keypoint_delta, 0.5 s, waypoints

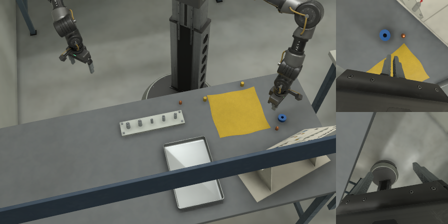R -469 1518 1276, 0 100 0, -86 0 51, 110. L 475 1579 1055, 0 100 0, -66 0 -75, 8. Base. Camera 1690, -2 84 55, 100 3 0

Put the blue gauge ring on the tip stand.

R501500500 L550546500464500458536501541 B500500500
